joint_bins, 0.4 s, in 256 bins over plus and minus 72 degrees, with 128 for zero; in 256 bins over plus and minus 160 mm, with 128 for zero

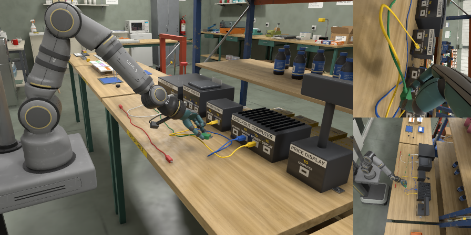R joints 9 15 -8 126 -38 -20 -24, 528 -124 69, 43 -52 -74, 80 59 5, 10, tips 12 21 105, 13 49 106, 6 37 55. Torso joints 512. Base. Camera 71 -839 444, 42 84 -35, 89 -45 0

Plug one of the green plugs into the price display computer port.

135 130 132 124 103 122 144 0 127 122 131 127 133 131 128 129 127 128 128 128 128
